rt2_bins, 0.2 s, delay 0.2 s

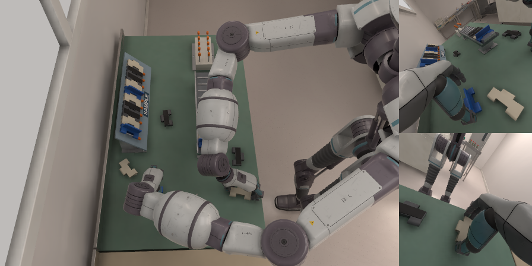R 456 159 20, -1 0 -100, -97 24 1, 79, tips 22 8 153, 30 107 155, 6 107 154. L 780 169 64, 0 0 -100, 7 100 0, 94, tips 21 -1 153, 30 -115 155, 6 -115 155. Base. Camera 649 669 1282, -3 -53 -85, -100 3 1

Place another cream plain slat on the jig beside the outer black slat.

0 128 128 128 128 128 128 122 129 149 126 128 117 128 128 120 127 128 128 128 128 128 128 55 128 128 128 128 128 128 128 128 128 128 128 128
